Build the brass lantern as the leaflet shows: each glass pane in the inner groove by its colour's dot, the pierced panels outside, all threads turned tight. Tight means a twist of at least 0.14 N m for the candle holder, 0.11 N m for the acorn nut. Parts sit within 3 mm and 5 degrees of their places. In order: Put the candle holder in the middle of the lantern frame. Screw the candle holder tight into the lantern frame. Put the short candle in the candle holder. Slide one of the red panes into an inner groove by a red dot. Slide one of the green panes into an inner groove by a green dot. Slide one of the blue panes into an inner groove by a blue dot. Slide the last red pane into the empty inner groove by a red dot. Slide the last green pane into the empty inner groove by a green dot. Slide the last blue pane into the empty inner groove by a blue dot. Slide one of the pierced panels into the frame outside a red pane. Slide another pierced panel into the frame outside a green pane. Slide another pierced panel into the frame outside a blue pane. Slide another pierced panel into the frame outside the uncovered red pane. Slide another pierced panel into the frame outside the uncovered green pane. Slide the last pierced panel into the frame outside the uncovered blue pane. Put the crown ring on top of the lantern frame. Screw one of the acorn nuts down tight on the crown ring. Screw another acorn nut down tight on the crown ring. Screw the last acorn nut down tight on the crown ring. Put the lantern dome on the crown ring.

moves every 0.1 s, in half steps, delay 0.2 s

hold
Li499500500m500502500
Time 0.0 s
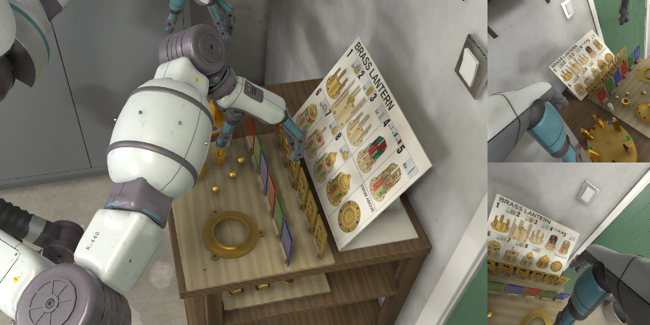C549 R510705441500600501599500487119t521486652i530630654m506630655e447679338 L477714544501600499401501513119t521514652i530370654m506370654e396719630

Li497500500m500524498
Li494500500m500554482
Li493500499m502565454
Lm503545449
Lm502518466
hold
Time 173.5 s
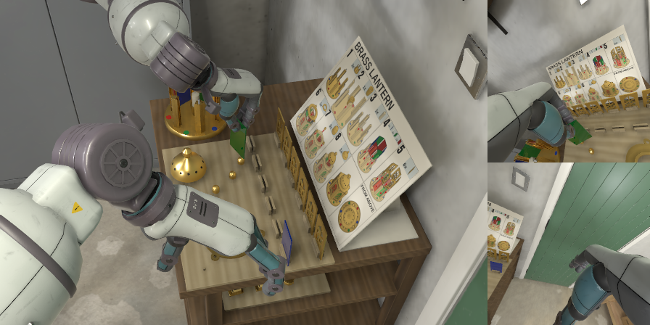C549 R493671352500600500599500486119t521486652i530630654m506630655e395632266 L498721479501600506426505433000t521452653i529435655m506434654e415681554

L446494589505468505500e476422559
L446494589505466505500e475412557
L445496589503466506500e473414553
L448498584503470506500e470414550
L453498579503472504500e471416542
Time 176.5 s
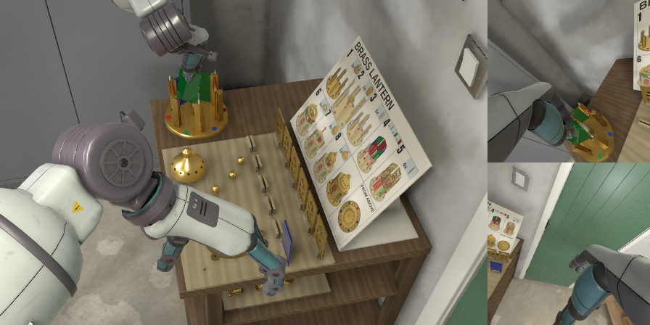C549 R493671352500600500599500486119t521486652i530630654m506630655e395632266 L474727519492599509474506404000t521452653i528435654m506434654e406635573

hold
L498502500499500496500
L496504503497498494500
L494506503497498494500
L494506501497498492500
L494512501499498492500
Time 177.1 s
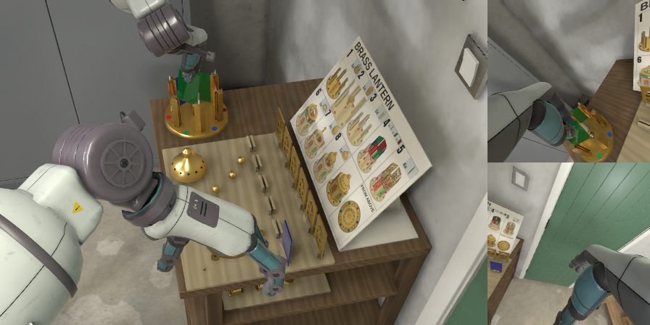C549 R493671352500600500599500486119t521486652i530630654m506630655e395632266 L473728519495600507475506403000t520452653i528435654m506434654e404636574

L492518503499500492500
L490528502497500492500
L492536503497500492500e493518505
L496548503e502522498
L498556500e505530495
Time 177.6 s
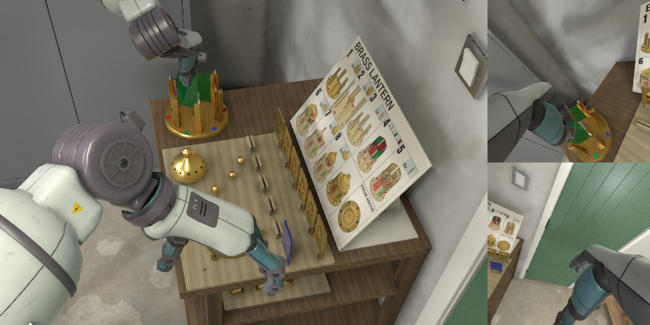C549 R493671352500600500599500486119t521486652i530630654m506630655e395632266 L472733520502600505475505403000t520452653i528435654m506434654e402640576

L500560500e507532493
L500556500e507530493
L500542500e505524493
L500528500e503516495
L500514502
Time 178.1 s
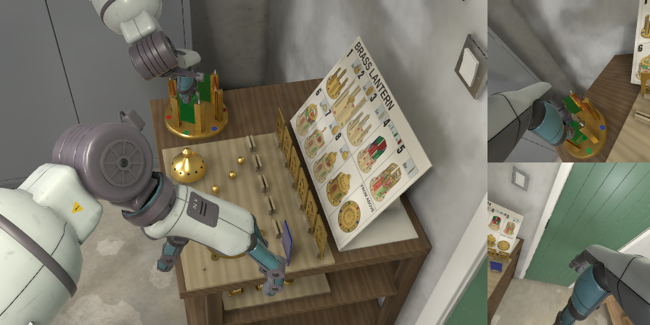C549 R493671352500600500599500486119t521486652i530630654m506630655e395632266 L471749520502600505475505403000t520453653i528436654m506434654e404647574

hold
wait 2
Lt503484495i501512495m500504498
Lt501495498i501504498m500502499
Lt500500499i500499500m500499500
Lt500500499
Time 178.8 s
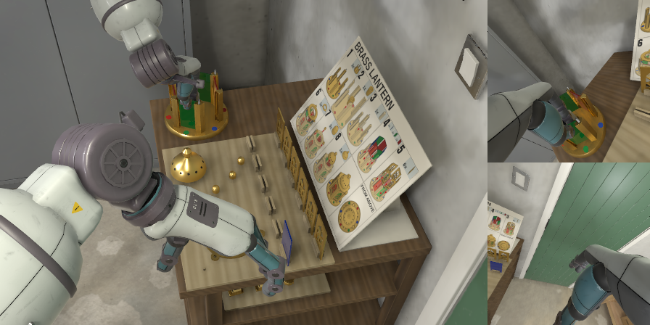C549 R493671352500600500599500486119t521486652i530630654m506630655e395632266 L471750520503600505475506403000t520454653i528435654m506433654e404648574

L500500500t501500500i499499500m500499500
Lt501500500i499499500m500499500
Lt500502500i499497500m500497500
Lt500507500i500491500m500492500
Lt501511500i501488500m500490500
Lt501507500i502490500m500492500
Lt501502500
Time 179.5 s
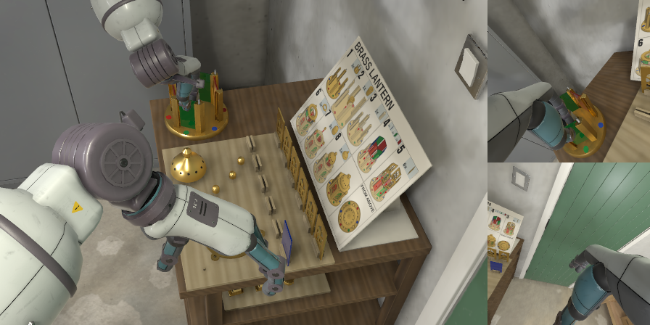C549 R493671352500600500599500486119t521486652i530630654m506630655e395632266 L471750520503600505475506403020t521464653i528424654m506423654e404648574

hold
Li501500500
hold
L500496500
L500482500
L502466498
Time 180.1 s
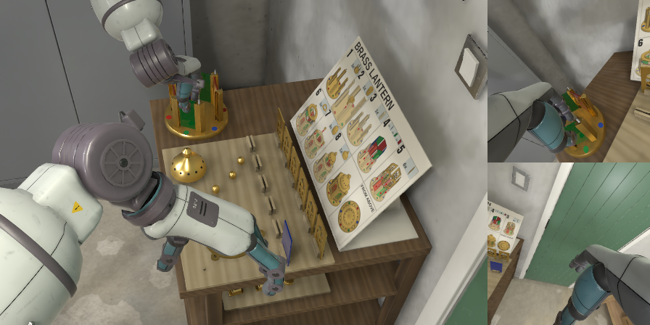C549 R493671352500600500599500486119t521486652i530630654m506630655e395632266 L471750520503600505475506403023t522464653i530421654m506421654e404648574

L506450489500502500500e502470502
L512444478500506500500e510466496
L523458459500514500500e522476484
L534480441500520500500e535488469
L543494423500524502500e549496455
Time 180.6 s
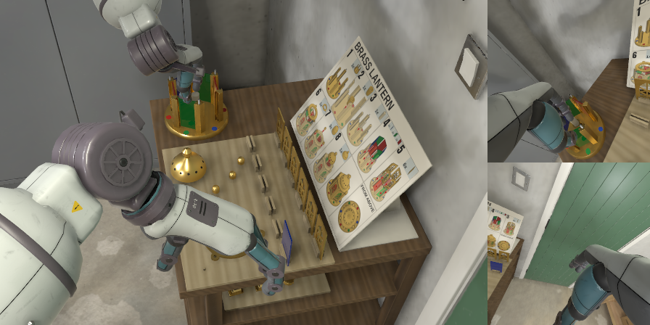C549 R493671352500600500599500486119t521486652i530630654m506630655e395632266 L475738513504600505468506405023t522464653i530421654m506421654e405642573

L552498414500526502500e554498448
L553502409500528500500e553500444
L553504407498530498500e551500444
L553504407498530498500e547500443
L551504408500530500500e545504441
